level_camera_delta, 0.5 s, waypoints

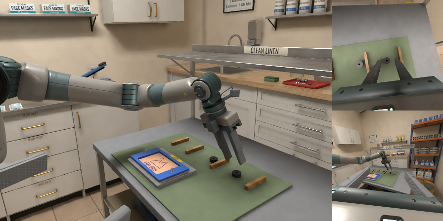R -113 169 251, 52 7 85, 83 21 -52, 128. L 209 401 745, 37 93 0, 49 -20 -85, 52. Base. Camera 479, -1 30 95, 100 4 0

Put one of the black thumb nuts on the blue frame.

R500500500500500500500 L510530500500500540500 B500500500
